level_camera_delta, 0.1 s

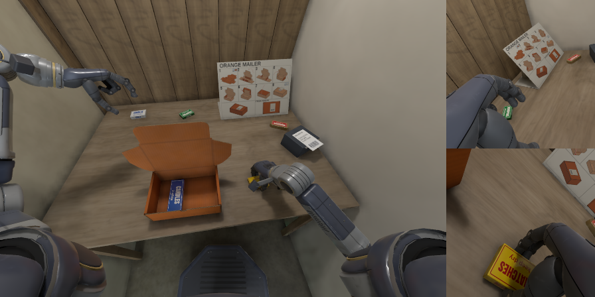R 146 557 295, 0 100 0, -27 0 96, 49, tips 15 10 125, 24 75 125, 6 74 125, -10 41 58, -21 40 52. L -317 268 420, 43 90 3, -53 28 -80, 62, tips 15 -8 124, 24 -85 126, 6 -85 126, -10 -40 66, -21 -39 59. Base. Head 0 50. Camera 575, 0 77 64, 100 0 0

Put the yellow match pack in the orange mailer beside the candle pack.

R500475500500499500486t500512499i500495499m500493498r500500500l500500500 L500500500500500500499t500500500i500500500m500500500r500500500l500499499 B500500500
